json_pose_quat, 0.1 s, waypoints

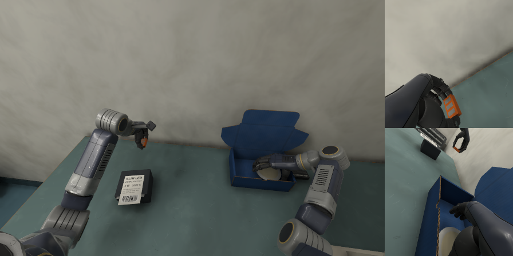R 528 -273 41, 6 18 -98, 30 94 19, 96, tips 15 -14 122, 21 108 123, 4 108 124, -13 109 120, -28 104 102. L 565 274 146, 0 0 -100, -100 -7 0, 40, tips 16 -21 124, 21 -76 125, 4 -76 126, -13 -70 122, -28 -88 110. Base. Camera 118 9 645, 75 8 -66, 11 -99 0
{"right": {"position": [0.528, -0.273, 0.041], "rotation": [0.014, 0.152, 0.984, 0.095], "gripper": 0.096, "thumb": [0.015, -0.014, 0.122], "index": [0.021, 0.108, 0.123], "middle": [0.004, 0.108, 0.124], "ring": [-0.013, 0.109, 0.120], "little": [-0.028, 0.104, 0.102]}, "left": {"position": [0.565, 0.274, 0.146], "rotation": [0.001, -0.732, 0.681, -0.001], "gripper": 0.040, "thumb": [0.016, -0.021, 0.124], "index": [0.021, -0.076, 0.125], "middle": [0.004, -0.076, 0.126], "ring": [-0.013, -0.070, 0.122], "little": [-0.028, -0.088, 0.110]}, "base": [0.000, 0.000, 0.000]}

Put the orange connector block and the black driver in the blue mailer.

{"right": {"position": [0.533, -0.272, 0.026], "rotation": [0.012, 0.139, 0.986, 0.088], "thumb": [0.015, -0.019, 0.119], "index": [0.021, 0.113, 0.120], "middle": [0.004, 0.113, 0.121], "ring": [-0.013, 0.114, 0.118], "little": [-0.028, 0.108, 0.099]}, "left": {"rotation": [0.000, -0.735, 0.678, 0.002], "gripper": 0.026, "thumb": [0.016, -0.036, 0.121], "index": [0.021, -0.069, 0.124], "middle": [0.005, -0.066, 0.124], "little": [-0.028, -0.089, 0.110]}}
